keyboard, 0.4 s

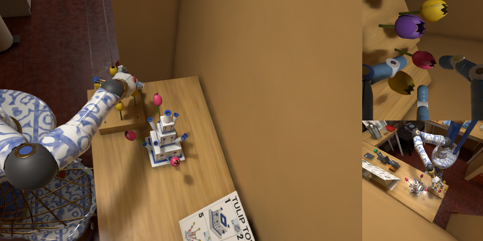R -127 847 667, 8 70 71, 62 -59 51, 53, tips 0 -34 147, 30 17 147, -30 17 147. Base. Camera 1794, 8 86 51, 100 -9 0

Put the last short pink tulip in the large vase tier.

> d4 f26 w28 x15 thumb 0 6 0 index -4 -3 0 middle 4 -2 0
